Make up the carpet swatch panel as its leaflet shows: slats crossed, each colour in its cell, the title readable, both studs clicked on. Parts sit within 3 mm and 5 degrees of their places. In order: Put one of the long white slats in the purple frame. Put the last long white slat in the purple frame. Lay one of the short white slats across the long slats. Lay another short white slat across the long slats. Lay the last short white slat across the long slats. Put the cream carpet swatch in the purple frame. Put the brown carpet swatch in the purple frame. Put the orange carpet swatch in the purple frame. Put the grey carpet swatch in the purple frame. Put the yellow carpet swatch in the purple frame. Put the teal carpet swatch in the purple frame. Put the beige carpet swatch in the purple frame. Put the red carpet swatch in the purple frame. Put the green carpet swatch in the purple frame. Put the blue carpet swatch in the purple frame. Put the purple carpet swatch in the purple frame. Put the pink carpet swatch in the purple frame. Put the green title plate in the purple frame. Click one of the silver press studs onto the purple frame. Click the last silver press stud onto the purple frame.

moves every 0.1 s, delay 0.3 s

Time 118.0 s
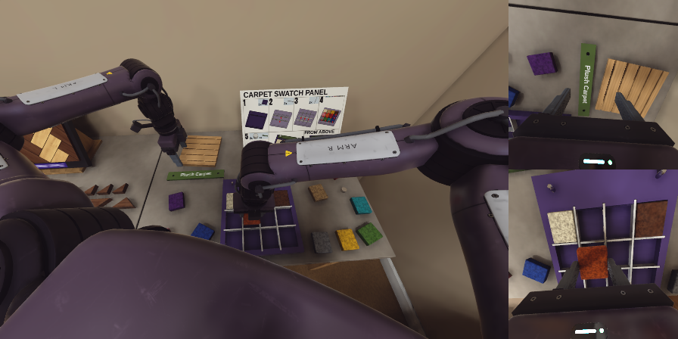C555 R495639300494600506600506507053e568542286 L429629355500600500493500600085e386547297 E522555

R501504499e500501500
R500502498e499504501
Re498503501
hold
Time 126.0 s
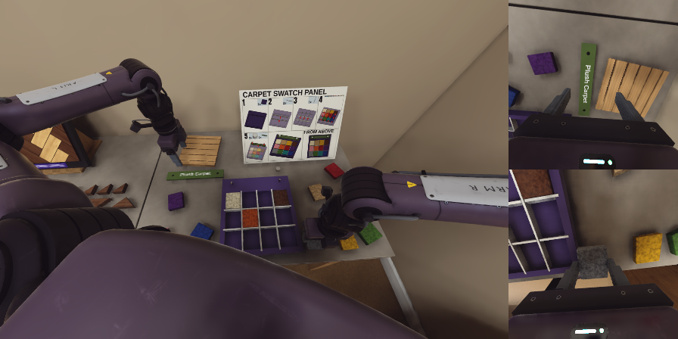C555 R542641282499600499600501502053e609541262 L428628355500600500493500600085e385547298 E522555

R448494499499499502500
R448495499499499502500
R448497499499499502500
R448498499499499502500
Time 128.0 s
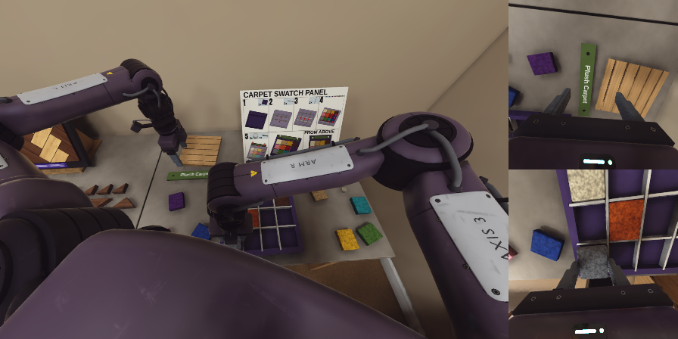C555 R481643283493600493600507506053e555548289 L429628355500600500493500600085e386547297 E522555

R501504496500499500500
R502504497
R501502498
R502501500
R503501501
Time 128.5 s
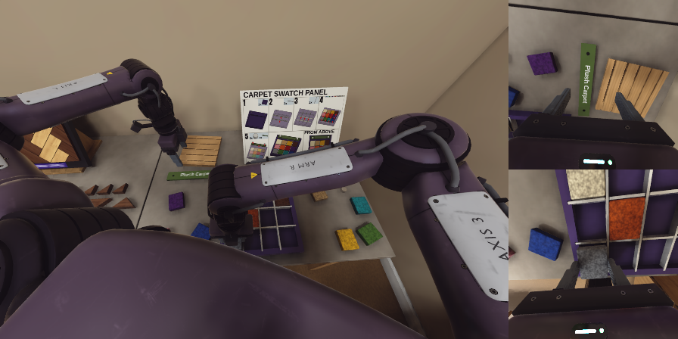C555 R482644282494600492600507507053e555549289 L429628355500600500493500600085e386547297 E522555

R503501501501500500500
R502502500
R501504500502500498500
R501506500503500497500
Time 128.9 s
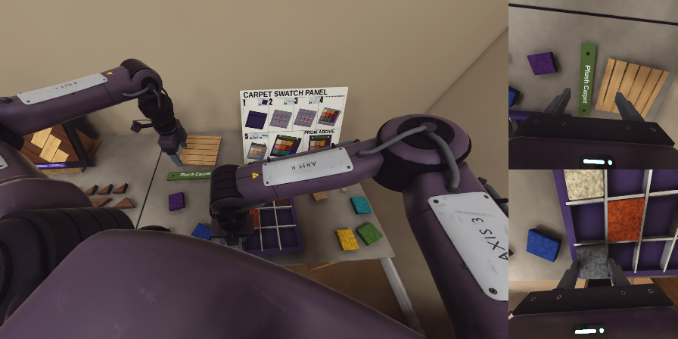C555 R482645282493600493600507507053e556549289 L429628355500600500493500600085e386547297 E522555

R501508499503500497500
R501506498503500497500
R501504498504500497500
R501503498503500498500
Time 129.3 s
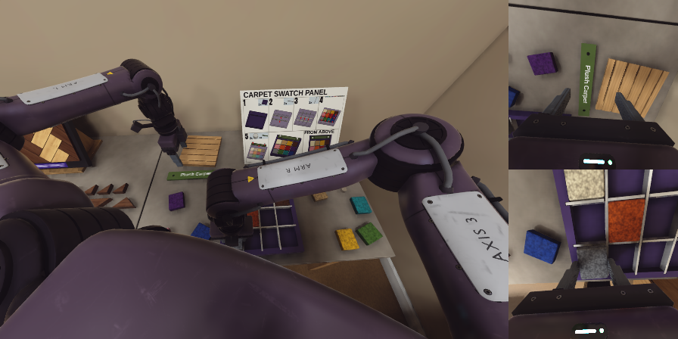C555 R482646283496600496600504507053e554549289 L429629355500600500493500600085e386547298 E522555

R501502498502500499500e496503500
Re499504500
hold
hold
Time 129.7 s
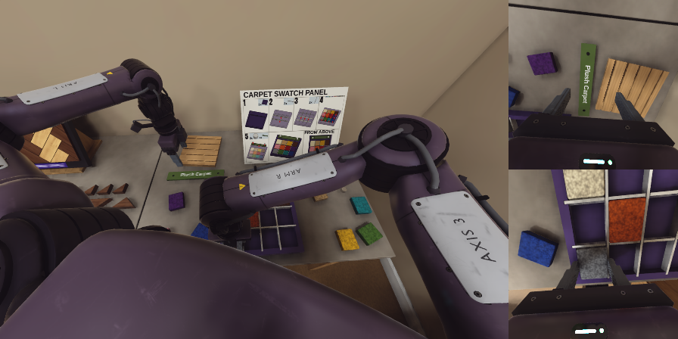C555 R482648282500600500600500507053e549550289 L429628355500600500493500600085e386547298 E522555

R501499499500500500514
R501499499500500500508
hold
hold
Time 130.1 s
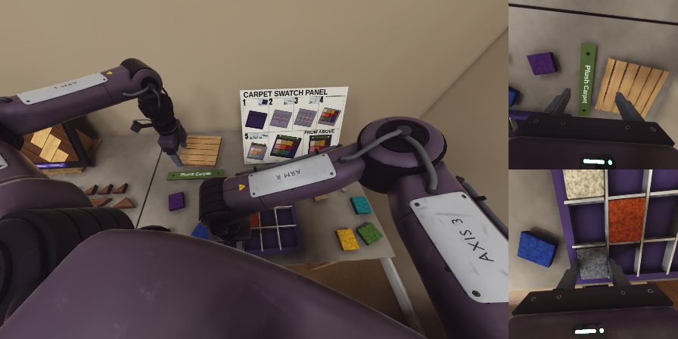C555 R482648282500600501600500507053e549550289 L429628355500600500493500600085e386547297 E522555

hold
hold
R500496499
R500487499500501500500
R507480499500505500500
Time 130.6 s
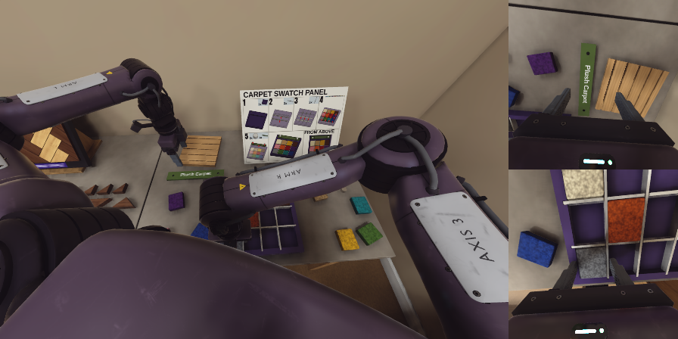C555 R482648282500600500600500507061e549550289 L429628355500600500493500600085e386547297 E522555

R521479499500511500500e521484499
R532482499500516500523e528477497
R539486499500518500500e531473494
R541490499500519500500e535479492
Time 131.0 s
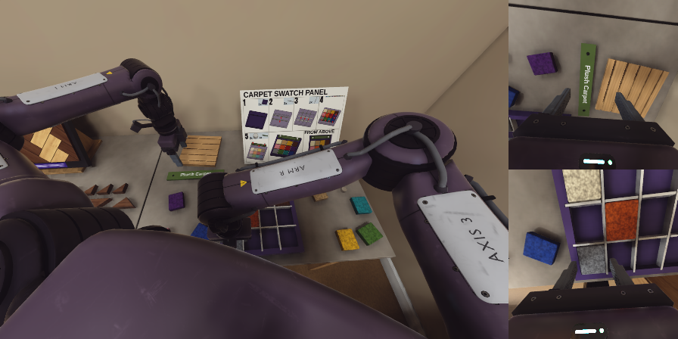C555 R483643282500600500600500503061e552548289 L429628355500600500493500600085e386547297 E522555

R541492500500519500500
R542494500500518500500
R543495500500518500500
R543496499499518499500
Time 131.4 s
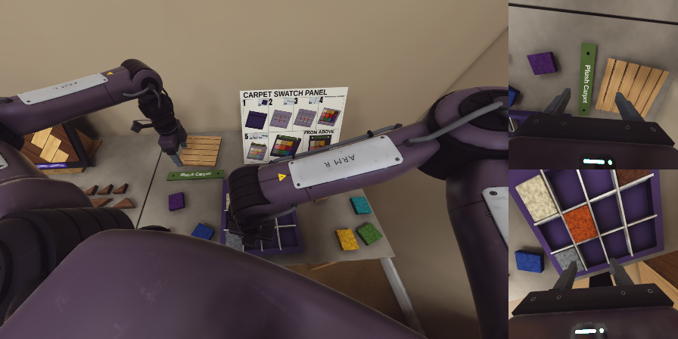C555 R499637283500600501597500477062e566538286 L429629355500600500493500600085e386547298 E522555

R542496499499519499500
R542497500500519500500
R542498500500518500500e536497474
R542498500500518500500
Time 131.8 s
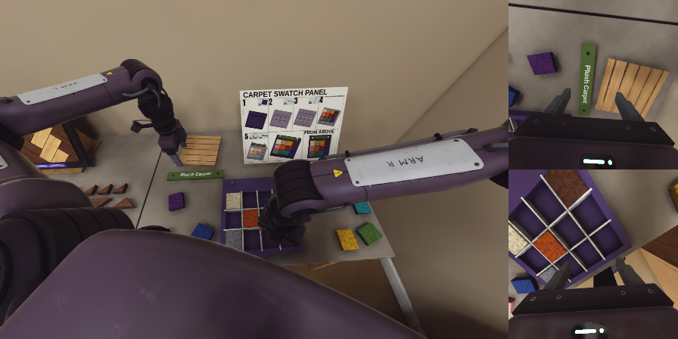C555 R518635283500600500587500450084e585537280 L429629355500600500493500600085e386547297 E522555

R542498500500518500500
R543499499500518499500
R543499500500519499500
R542499500500519500500
